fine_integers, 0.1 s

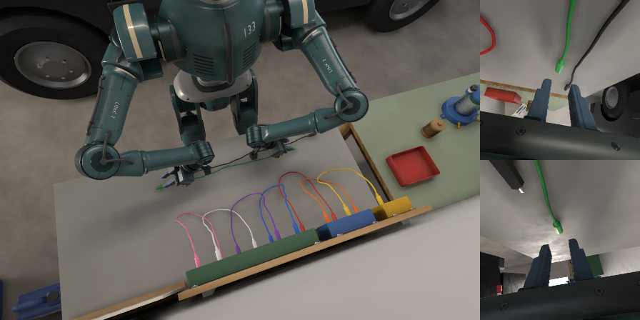R 288 -273 855, 0 -71 -71, 100 0 0, 26. L 281 204 854, 0 72 -70, -100 1 1, 25. Base. Camera 639 -160 1760, -36 17 -92, 31 95 5
28756,-27257,85521,17569,17615,-7348,2598,28056,20416,85357,-17402,17638,7481,2547,0,0,0

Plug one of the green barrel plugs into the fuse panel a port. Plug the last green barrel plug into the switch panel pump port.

28886,-27649,85021,17563,17623,-7335,2598,28209,20746,84857,-17490,17573,7518,2047,20,2,1
